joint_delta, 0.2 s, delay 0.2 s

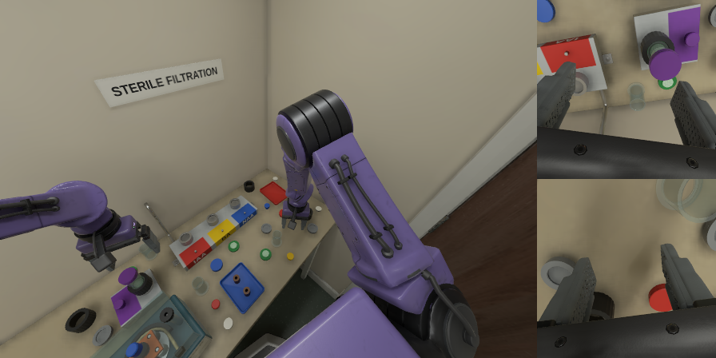R joints 132 -7 -17 117 54 -28 -8, 420 -328 58, 0 0 -100, 58 81 0, 65. L joints 151 14 23 109 -13 -61 46, 471 161 232, 0 0 -100, 7 100 0, 94. Torso joints 824. Base. Camera 123 -41 695, 63 -36 -69, -50 -87 0

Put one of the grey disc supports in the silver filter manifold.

R510631436507413538296500 L498499501497501499500500 B500500500
